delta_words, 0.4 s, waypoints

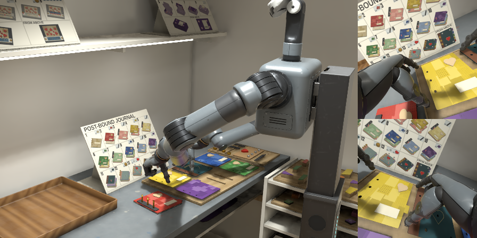R 44 755 1878, -19 96 -19, -70 0 72, 61, tips 17 -7 124, 28 99 125, 6 44 75, -13 41 67. L -71 754 1740, 16 97 21, 83 -2 -55, 62, tips 17 7 123, 28 -99 125, 6 -44 75, -13 -40 67. Base. Camera 806, 1 27 96, 100 -3 0

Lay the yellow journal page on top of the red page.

R left 7 down 30 near 5 ccw 1 close 1t500500500i500500500m500500500r500500500 L right 4 down 30 away 4 tipaway 0 close 1t500500500i500500500m500500500r500500500 B500500500
